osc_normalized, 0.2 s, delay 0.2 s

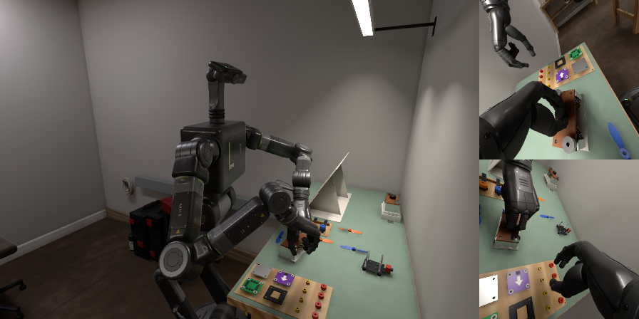R 373 -229 993, 0 0 -100, 77 64 0, 30, tips 15 24 124, 24 70 125, 6 69 125, -10 40 66, -21 39 60. L 329 -41 927, 0 0 -100, -12 99 0, 19, tips 15 -27 124, 23 -60 126, 6 -63 125, -10 -43 56, -22 -42 51. Base. Camera 437 -945 1463, -34 91 -25, 94 35 0

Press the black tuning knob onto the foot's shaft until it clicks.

[0.000, 0.000, 0.000, 0.000, 0.000, 0.000, 0.37, 0.000, 0.000, 0.000, 0.000, 0.000, 0.000, 0.000, 0.000, 0.000, 0.000, 0.000, 0.000, 0.000, 0.000, 0.000, 0.000, 0.000, -0.018, 0.000, 0.000, 0.000, 0.96, 0.018, -0.096, -0.069, -0.006, 0.051, -0.031, -0.001, 0.050, -0.031, 0.000, 0.000, 0.000, 0.000, 0.000, 0.000, 0.000, 0.000, 0.000]
